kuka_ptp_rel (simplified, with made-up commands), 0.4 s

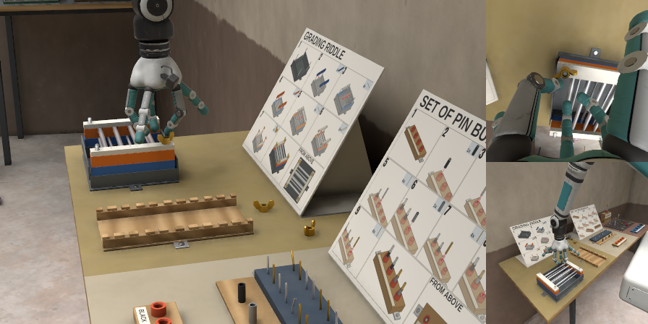R joints 3 46 107 -1 27 -131, 560 -26 102, 0 -1 -100, -62 78 -1, 33, tips 0 -22 145, 113 -37 129, 15 21 146, -15 21 146, -113 -37 129. Torso joints 861. Base. Camera 145 -1547 578, 34 88 -33, 93 -37 -1

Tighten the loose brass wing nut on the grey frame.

PTP_REL {A1 3.83, A2 -1.24, A3 2.93, A4 0.46, A5 -1.54, A6 -15.46}
GRIP(36.6)
SET_thumb({thumb_x 0.0, thumb_y -1.6, thumb_z 0.3})
